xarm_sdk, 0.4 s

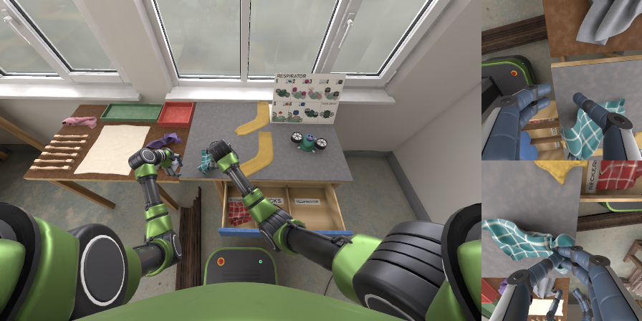R 560 144 853, 2 26 -97, -100 -6 -3, 0, tips 0 -8 145, 12 4 146, -12 5 147. L 545 323 827, 5 -22 -97, 98 -18 9, 33, tips 0 26 145, 12 -25 147, -12 -25 146. Base. Head 0 57. Camera 103 2 1601, 54 0 -84, 0 -100 0
right.set_servo_cartesian([559.6, 143.6, 853.3, -178.0, 15.0, -86.0])
right.set_gripper_position(0)
right.move_thumb(0.0, -7.8, 144.8)
right.move_index(11.5, 3.6, 146.0)
right.move_middle(-11.5, 4.9, 147.2)
left.set_servo_cartesian([544.8, 322.7, 827.1, 174.8, 11.9, 78.3])
left.set_gripper_position(225)
left.move_thumb(0.0, 25.9, 145.1)
left.move_index(11.5, -24.6, 146.5)
left.move_middle(-11.5, -24.6, 146.4)
base.move(0.0, 0.0, 0.0)
head.move(0.1, 57.2)

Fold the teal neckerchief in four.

right.set_servo_cartesian([564.9, 150.8, 879.7, -178.1, 15.6, -86.0])
right.move_thumb(0.0, 17.8, 130.0)
right.move_index(11.5, -15.2, 135.4)
right.move_middle(-11.5, -17.8, 135.0)
left.set_servo_cartesian([544.7, 322.7, 827.1, 174.8, 11.9, 78.3])
left.set_gripper_position(228)
left.move_thumb(0.0, 26.1, 145.1)
left.move_index(11.5, -24.8, 146.5)
left.move_middle(-11.5, -25.1, 146.6)
base.move(0.0, 0.2, 0.0)
